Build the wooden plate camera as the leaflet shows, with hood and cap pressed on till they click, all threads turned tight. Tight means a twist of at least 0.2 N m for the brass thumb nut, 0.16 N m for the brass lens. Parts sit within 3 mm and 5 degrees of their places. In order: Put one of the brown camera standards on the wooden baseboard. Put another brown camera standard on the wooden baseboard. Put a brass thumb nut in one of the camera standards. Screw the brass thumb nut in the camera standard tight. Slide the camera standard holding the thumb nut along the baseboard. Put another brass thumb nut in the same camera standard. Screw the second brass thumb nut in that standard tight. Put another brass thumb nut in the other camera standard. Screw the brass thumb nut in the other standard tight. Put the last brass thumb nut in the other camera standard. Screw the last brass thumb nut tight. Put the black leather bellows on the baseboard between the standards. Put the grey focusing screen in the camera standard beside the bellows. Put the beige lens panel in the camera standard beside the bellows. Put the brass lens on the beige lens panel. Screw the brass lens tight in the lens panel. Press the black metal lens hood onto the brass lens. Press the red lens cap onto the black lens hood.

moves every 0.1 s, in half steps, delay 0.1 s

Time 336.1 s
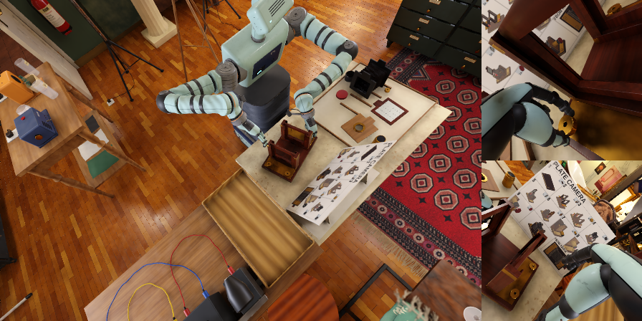C563 R473695362500600500577500436081t513490603i518589604m503590605e385661398 L535747389500600500455500590003t500470604i525447605m506462558e579690461

Lt505506500i495494500
Lt512508500i488492500
Lt514507500i486494500
Lt511502499i491499499
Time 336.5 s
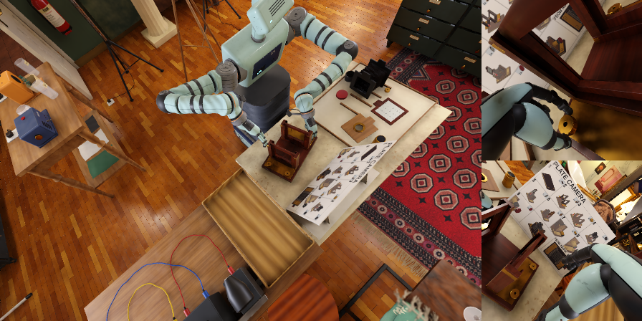C563 R473695362500600500577500436081t513490603i518589604m503590605e385661398 L535747389500600500455500590011t503475605i522441606m506462558e579690461

Lt506495499i496506499
Lt502489498i500511498
Lt501488498i501512498
Lt498490498
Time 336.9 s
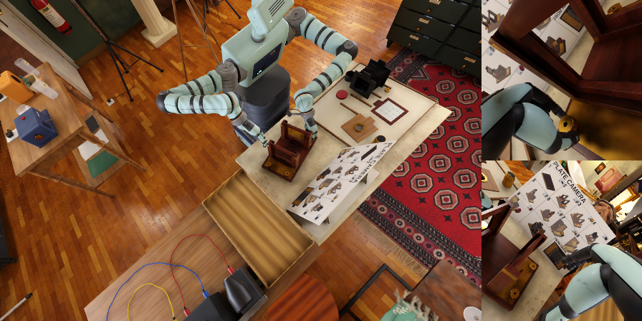C563 R473695362500600500577500436081t513490603i518589604m503590605e385661398 L535747389500600500456500590011t513475604i512441605m506462558e579690461

Li502511498
Lt496490497i503511497
Lt496489497i504512497
Lt496488497i505512497
Lt496487498i504513497
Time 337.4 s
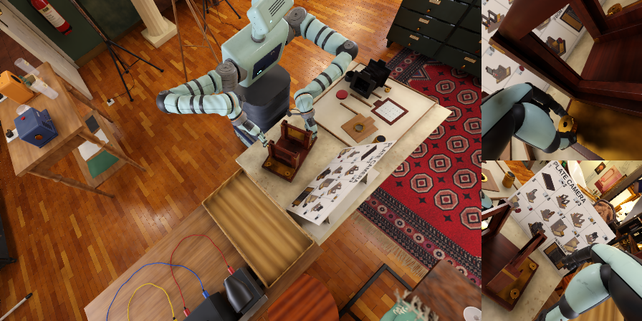C563 R473695362500600500577500436081t513490603i518589604m503590605e385661398 L535747389500600500455500590009t509474604i516443605m506462558e579690461

Lt498486498i503513497
Lt499486498i501513497
Li500513497
Lt496498500i503502500
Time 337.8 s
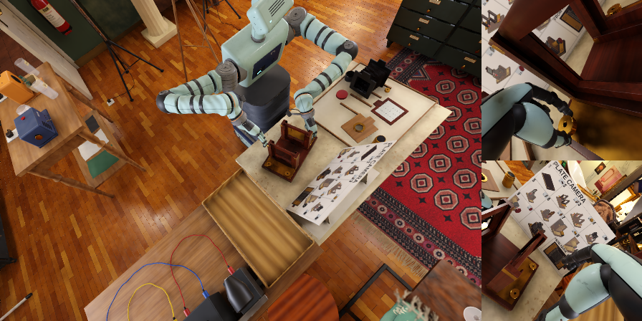C563 R473695362500600500577500436081t513490603i518589604m503590605e385661398 L535747389500600500455500590003t501470604i523446605m506462558e579690461

Lt495501500i504499500
Lt497503500i503497500
Lt503505500i498495500
Lt510508500i491493500
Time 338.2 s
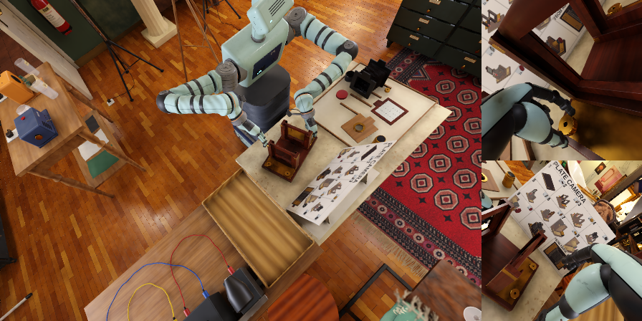C563 R474695362500600500577500436081t513490603i518589604m503590605e385661398 L535747389500600500455500590005t497471604i527445605m506462558e579690461

Lt514507500i486494500
Lt512504499
Lt508498499i494503499
Lt504492498i499509498
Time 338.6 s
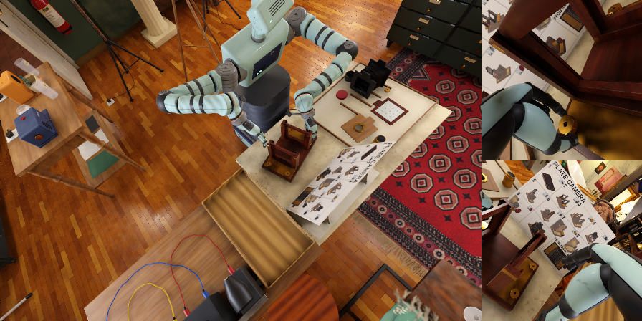C563 R473695362500600500577500436081t513490603i518589604m503590605e385661398 L535747389500600500455500590014t510478604i514439605m506462558e579690461

Lt501488498i501512498
Lt498489498i501511498
hold
Lt497490498i502511498
Lt497489497i504512497
Lt497488497i505512497
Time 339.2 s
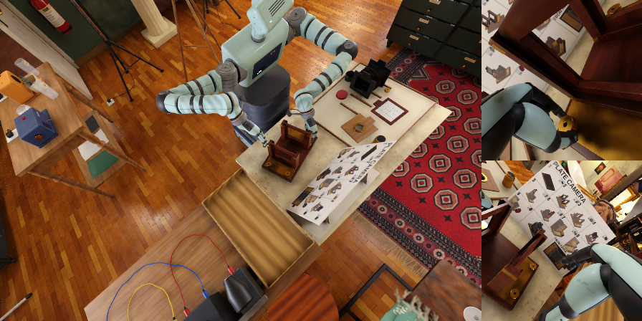C563 R473695362500600500577500436081t513490603i518589604m503590605e385661398 L535747389500600500456500590010t511474604i513442605m506462558e579690461

Lt497487497i505513497
Lt497487498i503513497
Lt499486498i502513497
Lt500486498i500513497
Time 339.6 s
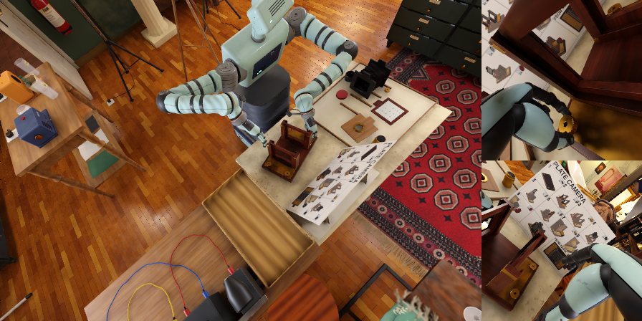C563 R473695362500600500577500436081t513490603i518589604m503590605e385661398 L535747389500600500455500590007t505473604i521444605m506462558e579690461

Lt496497500i503503500
Lt495500500i504500500
Lt496501500i504498500
Lt500504499i500496499
